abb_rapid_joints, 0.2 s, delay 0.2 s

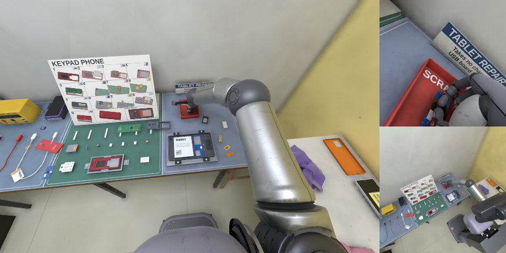R joints 105 3 23 64 101 22 -100, 652 -65 836, -3 10 -99, 98 -19 -5, 0, tips 15 30 91, 17 47 92, 5 38 53, -8 36 47. Torso joints 780. Base. Camera 123 -9 1442, 57 -6 -82, -11 -99 0
MoveAbsJ [104.7,3.1,22.5,64.2,100.5,22.3,-100.3], vmax, fine, tool0;
g_MoveTo 0.0;
Set_thumb [14.5,30.1,90.6];
Set_index [16.6,47.1,91.7];
Set_middle [5.4,37.6,52.5];
Set_ring [-8.3,35.6,47.5];
Set_torso [780.5];
Set_base [0.0,0.0,0.0];

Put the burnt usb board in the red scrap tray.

MoveAbsJ [102.5,2.8,22.0,62.6,99.8,21.2,-98.7], vmax, fine, tool0;
Set_thumb [16.5,37.1,86.6];
Set_index [17.1,40.8,88.2];
Set_middle [5.4,37.8,53.1];
Set_ring [-8.3,36.6,46.5];
Set_base [0.0,0.1,0.0];
